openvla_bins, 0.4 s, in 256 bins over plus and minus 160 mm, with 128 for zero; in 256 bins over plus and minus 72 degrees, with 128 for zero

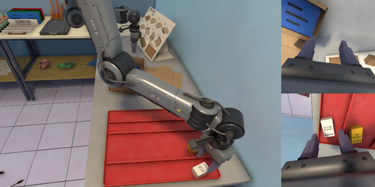R 233 240 609, -5 75 66, -41 -62 68, 50. L -46 -307 1172, -5 75 66, -7 -66 75, 60. Base. Camera 657, 5 -75 -66

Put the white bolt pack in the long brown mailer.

127 151 148 128 127 127 136 128 128 128 128 128 128 164 128 128 128
